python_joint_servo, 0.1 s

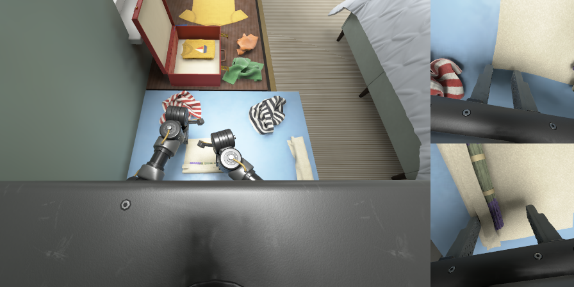R joints 7 -3 -46 87 29 -95 107, 372 -27 844, 0 0 -100, 100 -1 0, 70. L joints 12 -4 -18 79 9 -92 98, 480 143 839, 1 0 -100, -100 1 -1, 28. Torso joints 945. Base. Head 0 66. Camera 109 0 1617, 41 0 -91, 0 -100 0
right.servo_j([0.117, -0.055, -0.804, 1.526, 0.509, -1.659, 1.874])
right.gripper.move(0.070)
left.servo_j([0.217, -0.065, -0.306, 1.377, 0.160, -1.597, 1.716])
left.gripper.move(0.028)
torso.move(0.945)
base.move(0.000, 0.000, 0.000)
head.move(-0.002, 1.153)

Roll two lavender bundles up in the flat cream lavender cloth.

right.servo_j([0.128, -0.064, -0.789, 1.512, 0.504, -1.659, 1.865])
